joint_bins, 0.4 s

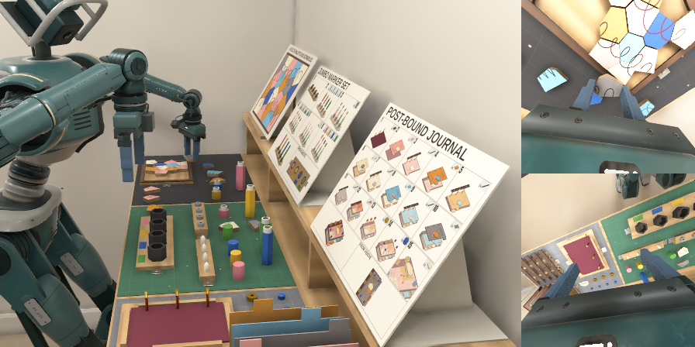R joints 111 81 -83 127 -71 109 -131, 311 -332 290, 1 0 -100, 0 100 0, 110. L joints 92 92 -111 96 -95 74 -137, 335 551 55, -4 6 -100, -62 78 7, 45. Torso joints 391. Base. Camera 550 -1457 652, 2 95 -31, 100 -1 2

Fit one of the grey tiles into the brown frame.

128 128 128 128 129 129 128 255 146 146 108 196 98 138 126 91 127 128 128 128
